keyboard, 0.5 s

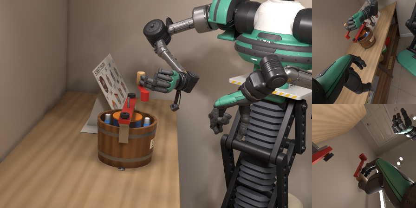R -15 321 1319, -95 -25 -21, 21 2 -98, 19, tips 15 28 124, 23 63 125, 6 62 125, -10 42 56, -22 42 51. L 228 383 1051, -1 100 1, 71 1 -70, 52, tips 15 -14 124, 24 -81 125, 7 -80 125, -10 -40 66, -21 -39 60. Base. Camera 645, 2 29 96, 100 -8 0

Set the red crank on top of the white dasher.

R> x15 L> x1 B -46 -37 -12.2
